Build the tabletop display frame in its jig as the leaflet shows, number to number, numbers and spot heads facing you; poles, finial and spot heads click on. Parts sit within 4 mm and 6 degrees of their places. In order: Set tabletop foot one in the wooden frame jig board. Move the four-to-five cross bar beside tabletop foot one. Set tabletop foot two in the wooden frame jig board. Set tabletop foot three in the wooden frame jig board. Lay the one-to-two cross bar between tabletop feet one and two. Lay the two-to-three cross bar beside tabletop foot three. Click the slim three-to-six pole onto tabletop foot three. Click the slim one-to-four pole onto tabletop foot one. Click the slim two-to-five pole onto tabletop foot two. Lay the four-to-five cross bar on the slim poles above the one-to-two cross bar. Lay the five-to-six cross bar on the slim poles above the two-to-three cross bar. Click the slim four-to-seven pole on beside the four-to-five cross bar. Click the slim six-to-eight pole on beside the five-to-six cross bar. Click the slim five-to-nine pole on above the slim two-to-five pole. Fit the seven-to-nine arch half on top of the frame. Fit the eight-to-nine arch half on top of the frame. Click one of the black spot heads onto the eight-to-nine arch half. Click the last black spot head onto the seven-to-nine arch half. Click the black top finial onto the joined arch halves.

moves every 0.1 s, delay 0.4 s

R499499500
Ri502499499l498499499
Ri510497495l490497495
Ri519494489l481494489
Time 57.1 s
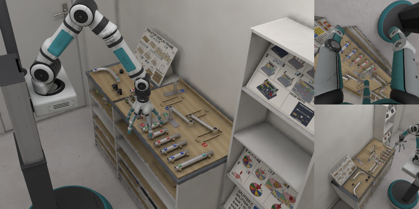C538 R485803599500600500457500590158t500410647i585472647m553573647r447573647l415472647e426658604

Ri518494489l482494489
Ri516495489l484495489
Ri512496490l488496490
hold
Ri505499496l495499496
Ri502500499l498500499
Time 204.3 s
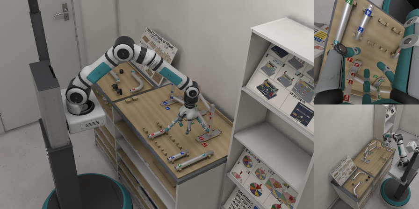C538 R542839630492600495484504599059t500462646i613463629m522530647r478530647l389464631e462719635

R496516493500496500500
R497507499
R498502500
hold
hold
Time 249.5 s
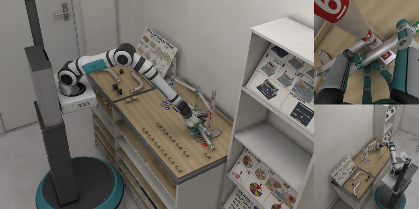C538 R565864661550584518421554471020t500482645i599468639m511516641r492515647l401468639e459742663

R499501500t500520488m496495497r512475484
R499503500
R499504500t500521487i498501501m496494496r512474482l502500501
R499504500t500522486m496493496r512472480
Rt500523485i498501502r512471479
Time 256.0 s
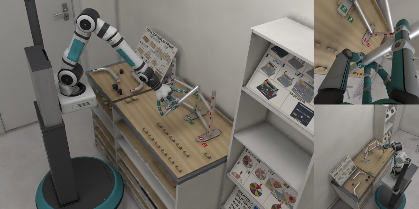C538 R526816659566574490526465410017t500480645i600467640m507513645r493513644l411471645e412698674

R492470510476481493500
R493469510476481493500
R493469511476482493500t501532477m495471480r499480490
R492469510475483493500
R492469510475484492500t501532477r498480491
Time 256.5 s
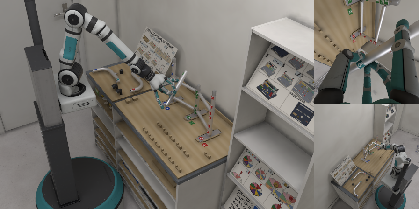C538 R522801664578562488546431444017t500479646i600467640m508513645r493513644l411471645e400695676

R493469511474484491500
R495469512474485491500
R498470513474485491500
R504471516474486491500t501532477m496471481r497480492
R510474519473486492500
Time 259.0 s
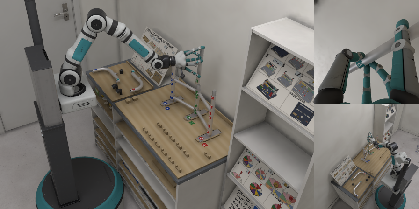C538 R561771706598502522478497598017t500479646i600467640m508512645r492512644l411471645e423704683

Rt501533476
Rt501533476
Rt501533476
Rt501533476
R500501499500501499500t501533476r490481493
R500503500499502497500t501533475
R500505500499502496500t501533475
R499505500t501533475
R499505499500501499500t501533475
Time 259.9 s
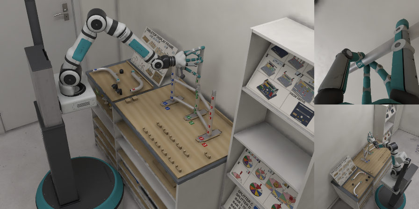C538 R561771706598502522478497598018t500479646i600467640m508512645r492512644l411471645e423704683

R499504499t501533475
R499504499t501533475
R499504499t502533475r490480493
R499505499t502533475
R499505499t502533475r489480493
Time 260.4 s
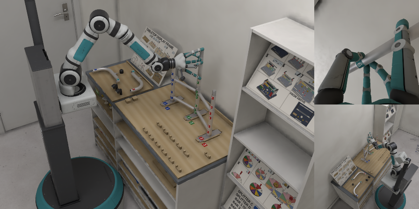C538 R562775706598498519481499598018t500479646i600467640m508512645r492512644l411471645e427706684

R499505499t502533475
R499505499t502533475
R499505499t502533475m500471482
R499504499t502533475
R499504500t502533475
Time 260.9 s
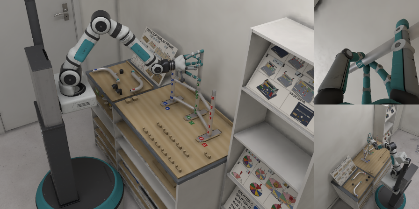C538 R562778706598498519481499598018t500479646i600467640m508512645r491512644l411471645e429707684

R499505500t502533475
R499505500t502533475
R499505499t502533475
R499504499t502533475r489480493
R499506499t502533475
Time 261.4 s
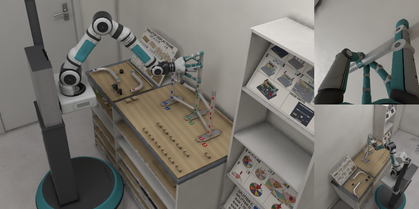C538 R562780706598498519481499598018t500479646i600467640m508512645r491512644l411471645e430708684

R499508499t502533475
R499509499t502533475
R499499499500500501500t502533475
Rt502533475
Rt502533475
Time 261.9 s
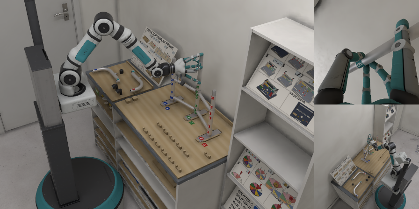C538 R562782706598497519481500598018t500479646i600467640m507512645r490512644l411471645e432709685

Rt502533475
Rt502533475
Rt502533475
Rt501523486m500480490r494487496
R499499500501500501500t500506497m500495498r498497499
Rt500499500m501500500r499500500
Rm501501500r499501500
R498499499t500500499
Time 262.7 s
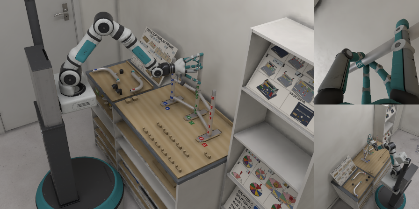C538 R562782706598497519481500598018t500479646i600467640m507512645r490512645l411471645e432709685

R496499498t500500499m501501500r499501500
R493499498t500498499m503503500r497503500
R490499497t500493500i505498496m508509500r493509501l490497495
R484499497500499501500t500489501i509497493m510512501r492511502l484495491
R473500496499499502500t500487501m511513501r491513501l484495490
R461501499498499504500i505499496m508510501r493510501l488496491
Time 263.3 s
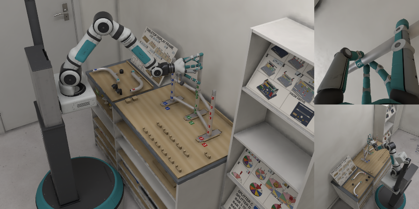C538 R561782706598498519481499598023t500476646i600467640m508514645r490514645l411471645e431708685

R451506509495498508500t500496500i504499496l490497492
R446512520492495512500i505499496
R449517531491492513500t500501500i505498495l495498496
R453520538490490513500
R456522541489489513500i502499498
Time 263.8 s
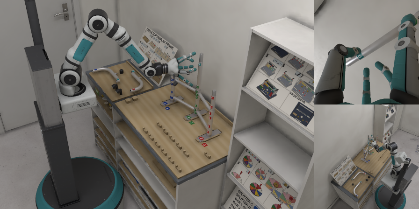C538 R547783705598503520480500598056t500462647i607465634m520529646r479528646l394466635e419701683

R456522541488488513500
R457521541487486513500
R457521542486485513500
R457521542486484513500
R457521542486483512500
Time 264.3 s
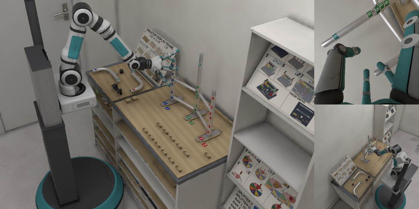C538 R523793721591527530466511593059t500462647i612463630m522530646r478530647l388464630e404696684

R457522542485482512500
R457522542484481512500
R457521543484481511500
R461519540486482510500
R471514529490486507500
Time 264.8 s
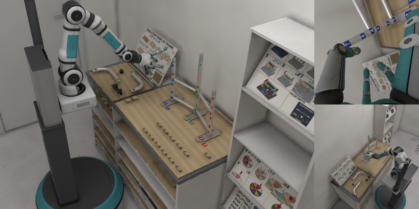C538 R499805744572555542439523576059t500462647i613463629m522530646r478530647l388464630e395694685

R484508515495492503500
R493503507
R497500503500499501500
hold
R499500499
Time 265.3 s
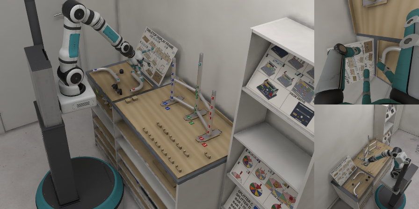C538 R478817763548577542416527547059t500462647i613463629m522530646r478530647l388464630e395695690

hold
hold
hold
R494503504499498501500
R488506511497495502500
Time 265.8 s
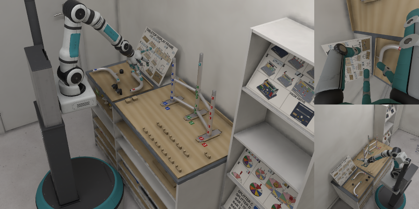C538 R476818765546578542414527544059t500462647i613463629m522530646r478530647l388464630e395695691

R481510519494492502500
R476512524492490503500
R469516530490487504500
R463519536487483505500
R460522539485481506500
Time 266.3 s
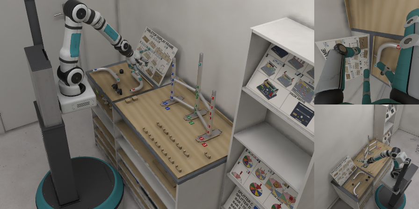C538 R471821770542581541411527537059t500462647i613463629m522530646r478530647l388464630e397696694

R460522540485481506500
R460521540485481506500
R460521540485480506500
R460521540487481506500
R460522539488481507500
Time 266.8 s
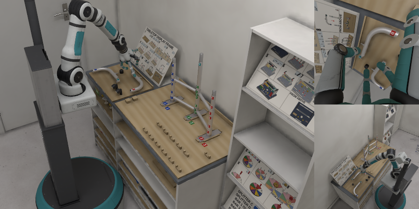C538 R452832788524593529403524502059t500462647i613463629m522530646r478530647l388464630e400701709

R460522539489482506500
R460523539490483506500
R465522534492486505500
R473522526495489504500
R483519516498494502500
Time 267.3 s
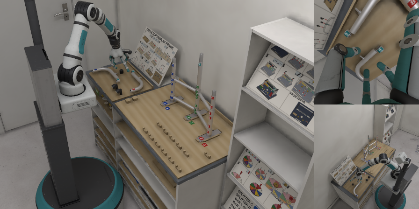C538 R429844810507599509407510464059t500462647i613463629m522530646r478530647l388464630e400714732

R493515506500498501500
R498509500
hold
hold
hold
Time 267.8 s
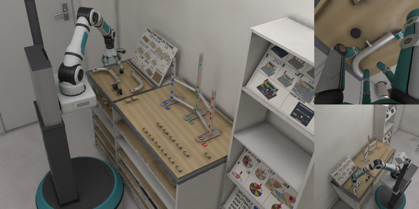C538 R417855822501600500414500448059t500462647i613463629m522530646r478530647l388464630e398726745

hold
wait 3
R499509498500499500500t500502500m499498500r502498500
R499519497t500505500m498496500r503496500
R499522497
R499518499t500505500m497496500r503496500
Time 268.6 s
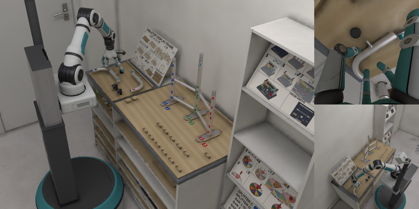C538 R417857822500600500414500448059t500462647i613463629m522530646r478530647l388464630e398727746

R499513499t500505500m497496500r503496500
R499509499t500505500r503496500
R500503499t500505500m497496500r503496500
Rt500505500m497496500r503496500
Rt500505500m497496500r503496500
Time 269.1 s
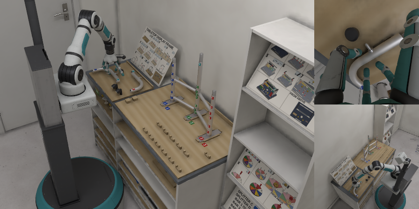C538 R416867821500600500415500447047t500469646i613463629m519526646r481525647l388464630e399733750

Rt500505500m497496500r503496500
Rt500505500m497496500r503496500
Rt500505500m497496500r503496500
Rt500503500m497496500r503496500
Rt500499500m497496500r503496500
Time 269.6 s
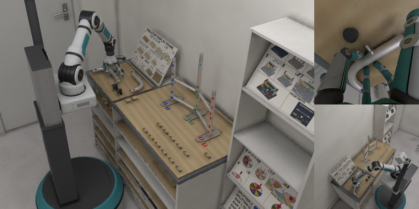C538 R416868821500600500415500447034t500476647i613463629m515521647r485520647l388464630e399733750

Rt500507497i499500501m497495497r504495497
Rt500520488i495502504m490486490r510486490l502501502
Rt500531478i494502505m485479483r515479482l505502504
Rt500533475i494502505m486478482r514477481l507503506
Rt500532476i494502505m489478484r511477483l507502505
Rt500531477i494502505r509477484l506502505
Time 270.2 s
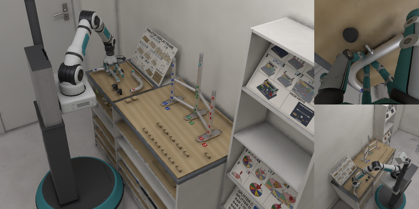C538 R416868821500600500415500447023t500479647i613463629m511516646r489516647l388464630e399733750

Ri494502504m491477485l506502504
R500493499i494502504r508476484l506502504
R501486498i494502504m492477485l505502504
R505476494502500499500i493502504l506502504
R512468488504501498500i493502504m493476485r507476485
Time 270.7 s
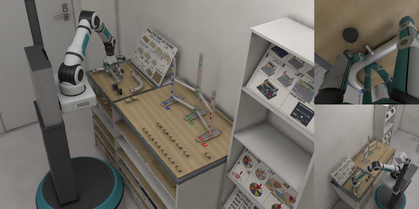C538 R416868821500600500415500447018t500482645i602467638m507515644r493515644l397467638e399733750

R523461479506501495500i494502504r507475485l499499499
R533458470508501493500i494502503m494476485r506475485
R538458466510502492500
R540460465510502491500t500532476i499501500m494476485
R540461465511501490500i499500500r505475484
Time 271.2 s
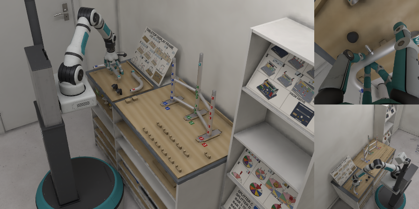C538 R420857818502600504415504448018t500482645i594469643m508515644r493515644l408470645e399726745

R539461465512501489500
R539461464512501488500m495476485r504475484
R539461464512501488500
R540461465513500487500t500531477m496476486r503475485
R539462466513500487500
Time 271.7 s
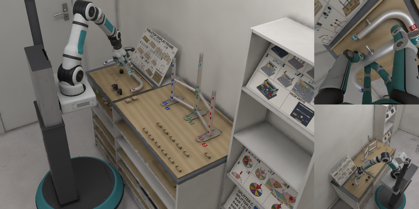C538 R442836801519595524416528454018t500482645i589471645m508515644r493515645l403468642e400707722

R532468471511501489500
R526473476508501491500m497476486r502474485
R524476479507500492500
R528473476508501490500t500532476m498475486
R535467469510501487500r501474486
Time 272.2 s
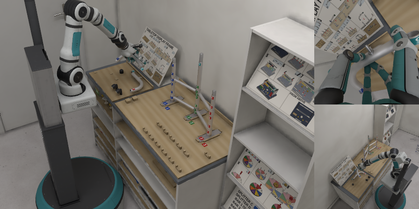C538 R465814783540579547426558466018t500481646i589471645m508514644r493514644l403468642e394695695

R540462464511501485500m499475487
R541460463511501485500
R541461465510501485500
R541461465509501485500m500475487r499474486
R541462465508500485500
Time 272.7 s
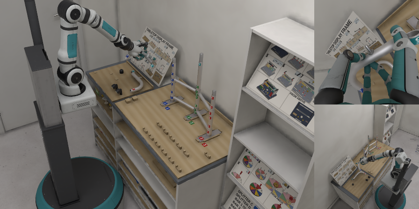C538 R480800772553563557438574476018t500481646i589471645m508514644r492514645l403468642e390694686

R541461465507500485500
R541462465506500485500
R541462465505499485500m501475487r498474486
R540462466505499485500
R540462466504499485500
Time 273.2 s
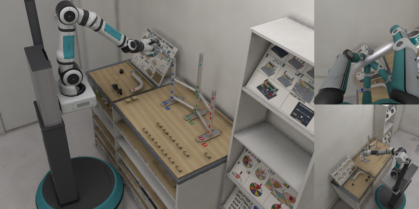C538 R503779754566536566460591491018t500481646i589471645m508514645r492514645l403468642e388693681

R541462465503498485500m502475487r497474486
R542463464502498486500
R537475468501499489500
R529494475501499493500t500532475m503475487r496474487
R518509484
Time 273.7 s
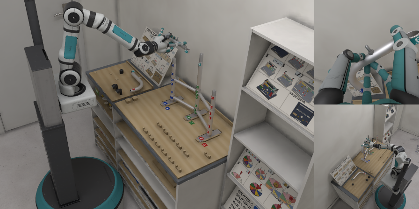C538 R528756735571509570489599499018t500481646i589471645m509514645r492514645l403468642e399695680

R507514492
R500511498m504475488r495474487
hold
hold
Rm505475488r494474487
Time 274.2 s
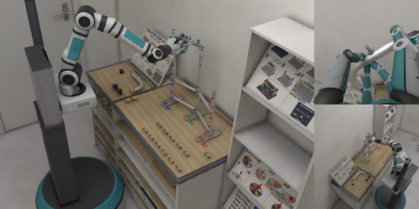C538 R542752724570500572500600500018t500481646i589471645m509514644r492514645l403468642e411698678

R499499499
hold
Rt500533475m506475489r493474488
R498499499
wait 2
Rm507474488
hold
